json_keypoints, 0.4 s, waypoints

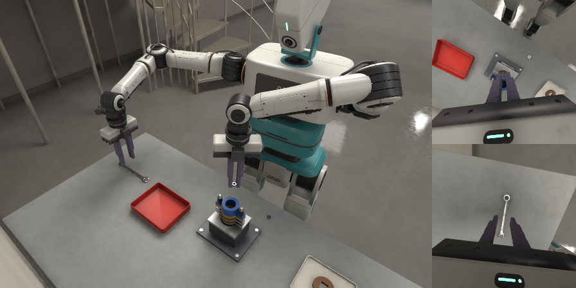R 435 -494 922, 0 0 -100, -100 9 0, 35. L 426 -19 1046, 1 0 -100, -53 85 -1, 12. Base. Camera 952 241 1671, -66 -41 -63, -53 85 1
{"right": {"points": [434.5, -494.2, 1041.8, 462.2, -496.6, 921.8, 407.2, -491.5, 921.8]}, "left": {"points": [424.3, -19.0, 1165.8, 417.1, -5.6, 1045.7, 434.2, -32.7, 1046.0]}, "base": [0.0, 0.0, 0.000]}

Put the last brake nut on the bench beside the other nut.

{"right": {"points": [434.6, -493.9, 1041.7, 462.2, -496.8, 921.7, 407.3, -491.2, 921.6]}, "left": {"points": [361.4, 22.7, 1153.5, 364.8, 32.3, 1033.5, 358.7, 13.2, 1033.5]}, "base": [-0.6, 0.0, 0.000]}
